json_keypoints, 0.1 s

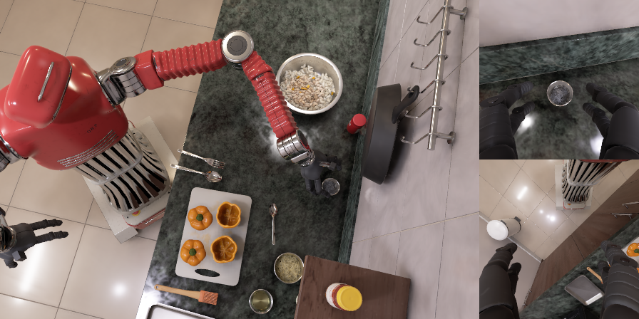R 380 -200 290, 0 0 -100, 0 100 0, 126, tips 18 -74 147, 18 74 147, -18 74 147, -18 -74 147. L 639 621 82, 54 35 -77, 54 -84 0, 82, tips 18 49 147, 18 -49 146, -18 -49 146, -18 49 146. Camera 727 224 1412, -22 14 -97, 53 85 0
{"right": {"points": [380.4, -200.1, 410.4, 380.3, -273.1, 290.4, 380.1, -127.0, 290.4], "thumb": [18.4, -73.8, 146.7], "index": [18.4, 73.7, 146.7], "middle": [-18.4, 73.7, 146.7], "ring": [-18.4, -73.7, 146.7]}, "left": {"points": [573.5, 579.3, 173.7, 666.0, 577.8, 81.8, 611.0, 663.9, 81.8], "thumb": [18.4, 49.4, 146.9], "index": [18.4, -48.8, 146.5], "middle": [-18.4, -48.8, 146.5], "ring": [-18.4, 48.8, 146.5]}}

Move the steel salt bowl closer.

{"right": {"points": [380.3, -200.2, 410.4, 380.3, -273.3, 290.4, 380.2, -127.2, 290.5]}, "left": {"points": [574.9, 580.2, 171.2, 667.3, 578.7, 79.2, 612.4, 664.8, 79.3], "thumb": [18.4, 49.2, 146.9], "index": [18.4, -48.8, 146.4], "middle": [-18.4, -48.8, 146.4], "ring": [-18.4, 48.8, 146.4]}}
